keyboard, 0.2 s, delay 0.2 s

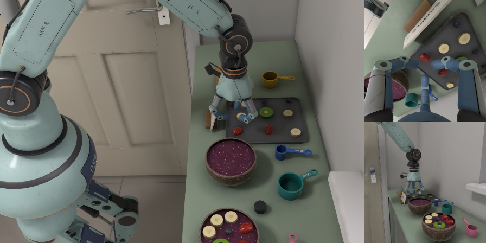R 66 717 724, 1 100 0, 98 -1 22, 29, tips 0 -24 133, 19 11 132, -19 11 132. Camera 1641, -8 70 71, 99 11 0

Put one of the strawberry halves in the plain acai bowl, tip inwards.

> d1 f25 s3 q1
